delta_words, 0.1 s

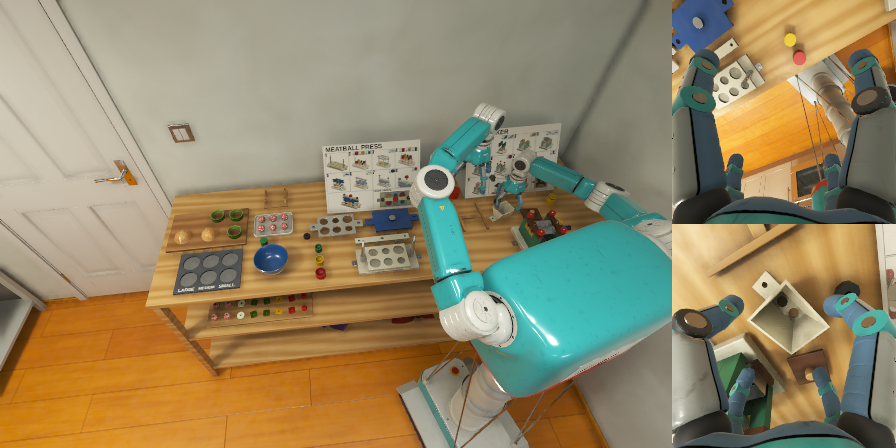R 677 1111 1054, 2 100 -1, 91 -1 42, 90, tips 0 -52 123, 51 0 123, 0 51 123, -52 0 123. L 398 794 868, 0 100 0, 94 0 35, 126, tips 0 73 123, 73 0 123, 0 -73 123, -73 0 123. Base. Camera 1211, -3 76 65, 100 4 0

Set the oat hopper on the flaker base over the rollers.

R right 1 down 7 away 2 open 1t500501500i500500500m500500500r500500500 L right 0 B500500500
